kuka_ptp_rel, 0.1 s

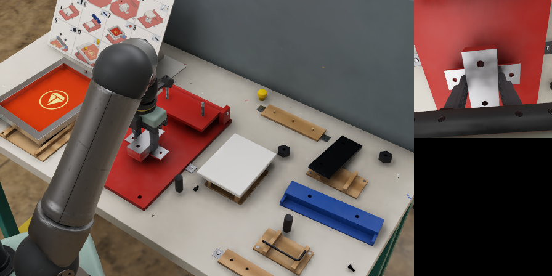R joints -19 32 39 112 -27 46 41, 343 359 56, -1 0 -100, 52 -86 0, 43. Torso joints 499. Base. Camera 77 -659 1121, 28 65 -71, 92 -39 0

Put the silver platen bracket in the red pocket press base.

PTP_REL {A1 -0.18, A2 0.16, A3 -0.15, A4 0.08, A5 -0.15, A6 -0.23, A7 0.18}
GRIP(33.5)
